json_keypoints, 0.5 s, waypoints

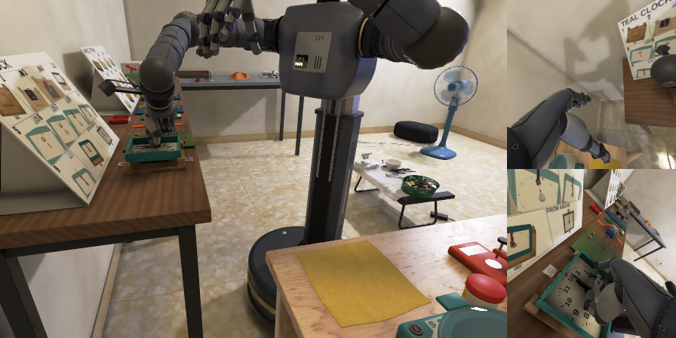R 588 -144 901, 0 0 -100, -44 -90 0, 0, tips 18 35 107, 24 54 108, 7 45 64, -10 43 56, -20 36 58. L 591 156 1153, 0 0 -100, -100 0 0, 96, tips 15 12 123, 21 -106 124, 4 -106 125, -13 -107 122, -28 -104 102. Base. Camera 947 544 1166, -67 -63 -40, -69 72 2
{"right": {"points": [588.3, -143.5, 1021.1, 592.6, -134.8, 901.1, 583.8, -152.8, 901.2], "thumb": [17.6, 35.2, 106.5], "index": [23.5, 53.9, 107.8], "middle": [6.9, 44.6, 63.6], "ring": [-9.7, 43.0, 56.5], "little": [-20.1, 36.0, 58.2]}, "left": {"points": [590.9, 155.5, 1272.9, 532.8, 155.5, 1153.0, 648.8, 155.5, 1152.9], "thumb": [15.0, 12.0, 123.1], "index": [21.1, -105.6, 124.2], "middle": [4.0, -106.2, 125.3], "ring": [-12.6, -106.9, 121.5], "little": [-28.2, -104.4, 102.2]}, "base": [0.0, 0.0, 0.000]}

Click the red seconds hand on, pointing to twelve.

{"right": {"points": [588.2, -143.2, 1021.3, 594.3, -130.9, 901.2, 582.0, -156.2, 901.3], "thumb": [17.6, 30.4, 106.9], "index": [20.9, 63.3, 107.7], "middle": [6.4, 44.0, 69.9], "ring": [-9.7, 42.4, 60.6], "little": [-20.5, 37.9, 58.9]}, "left": {"points": [590.7, 155.5, 1272.8, 532.6, 155.5, 1152.8, 648.6, 155.5, 1152.8]}}
